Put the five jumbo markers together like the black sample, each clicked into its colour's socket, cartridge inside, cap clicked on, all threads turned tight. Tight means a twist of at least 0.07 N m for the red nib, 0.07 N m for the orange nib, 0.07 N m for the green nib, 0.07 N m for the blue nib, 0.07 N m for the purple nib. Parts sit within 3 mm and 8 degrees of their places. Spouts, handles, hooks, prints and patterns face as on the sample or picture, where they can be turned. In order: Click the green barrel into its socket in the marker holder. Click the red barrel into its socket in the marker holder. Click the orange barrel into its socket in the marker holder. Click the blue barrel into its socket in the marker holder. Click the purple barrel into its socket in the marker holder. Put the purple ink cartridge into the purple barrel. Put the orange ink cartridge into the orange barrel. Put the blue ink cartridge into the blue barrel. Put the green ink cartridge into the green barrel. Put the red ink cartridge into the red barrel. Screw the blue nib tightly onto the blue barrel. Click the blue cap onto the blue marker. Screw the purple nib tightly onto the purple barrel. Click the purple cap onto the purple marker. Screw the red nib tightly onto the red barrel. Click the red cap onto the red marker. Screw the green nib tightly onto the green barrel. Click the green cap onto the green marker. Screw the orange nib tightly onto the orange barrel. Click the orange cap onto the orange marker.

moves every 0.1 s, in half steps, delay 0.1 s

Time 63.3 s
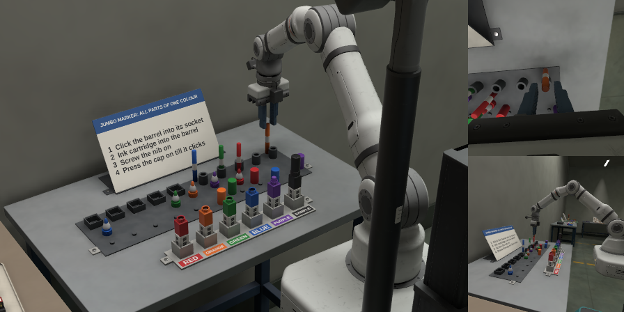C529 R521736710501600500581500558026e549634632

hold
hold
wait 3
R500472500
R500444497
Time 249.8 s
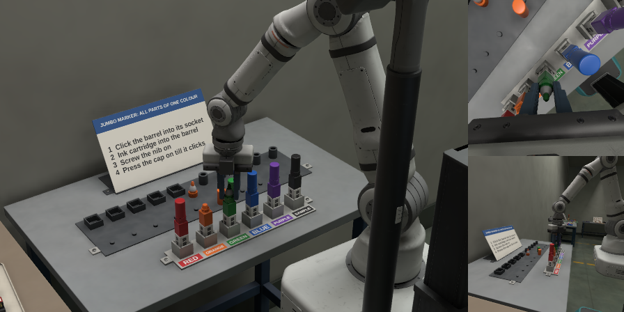C529 R494732613502600500594498467023e545604578

R499502501500630503500
R499502501501630501500
R499502501501630501500
R499502501501630501500
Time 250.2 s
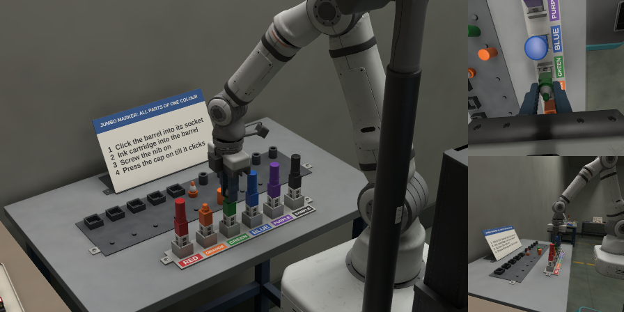C529 R494732613501600499533499406023e545604579

R499502501501628501500
R499502501501590501500
R499502501501542501500
hold
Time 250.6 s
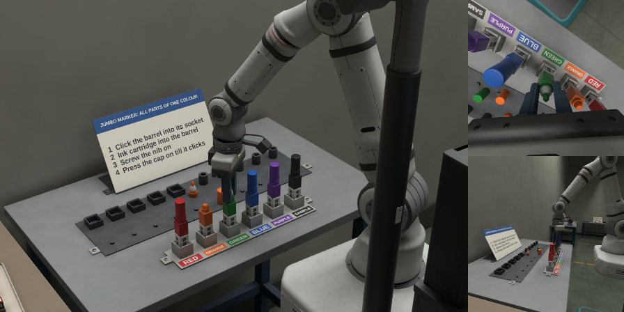C529 R494732613501600499465499406023e545604579

hold
R500500500500500500500
hold
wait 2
R500500500500500500510
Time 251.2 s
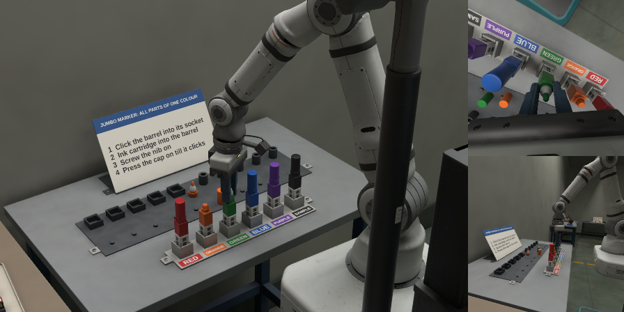C529 R494732613501600499461499408023e545604579

R500500500500500500507
hold
hold
hold
R500500500501468501500
